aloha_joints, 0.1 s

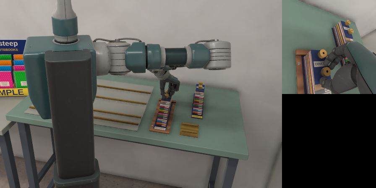R joints 74 103 -102 129 -145 73 -75, 332 -466 81, 0 0 -100, 47 -88 0, 25, tips 15 27 125, 24 67 125, 7 67 126, -10 41 66, -21 39 60. Torso joints 741. Base. Camera -854 7 768, 84 -24 -48, -25 -97 4
[1.291, 1.792, -1.777, 2.253, -2.526, 1.266, -1.305, 0.26, 0.015, 0.027, 0.125, 0.024, 0.067, 0.125, 0.007, 0.067, 0.126, -0.010, 0.041, 0.066, -0.021, 0.039, 0.060, 0.741, 0.000, 0.000, 0.000]

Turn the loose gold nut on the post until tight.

[1.291, 1.791, -1.776, 2.255, -2.525, 1.271, -1.303, 0.21, 0.015, 0.031, 0.125, 0.024, 0.064, 0.125, 0.007, 0.064, 0.126, -0.010, 0.041, 0.066, -0.022, 0.039, 0.059, 0.741, 0.000, 0.000, 0.000]
